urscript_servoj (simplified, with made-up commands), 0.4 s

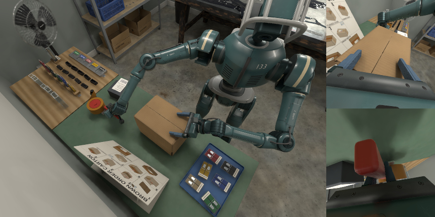R joints 83 51 -124 49 -114 67 -65, 495 -655 923, -7 -68 -73, 99 -14 4, 22. L joints 61 11 -70 93 -104 39 -15, 450 -191 1088, 12 -90 -42, -99 -13 0, 105. Torso joints 482. Base. Camera 791 -52 1830, -45 -27 -85, -48 88 -3
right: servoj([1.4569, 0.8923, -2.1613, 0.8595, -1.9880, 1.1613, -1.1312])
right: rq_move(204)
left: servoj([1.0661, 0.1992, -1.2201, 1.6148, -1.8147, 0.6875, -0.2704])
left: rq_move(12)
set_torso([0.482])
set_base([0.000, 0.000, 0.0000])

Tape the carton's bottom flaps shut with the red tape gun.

right: servoj([1.5715, 0.9423, -2.0976, 0.9623, -2.0134, 1.1782, -0.9278])
right: rq_move(251)
left: servoj([1.0668, 0.1963, -1.2297, 1.6048, -1.8180, 0.6998, -0.2688])
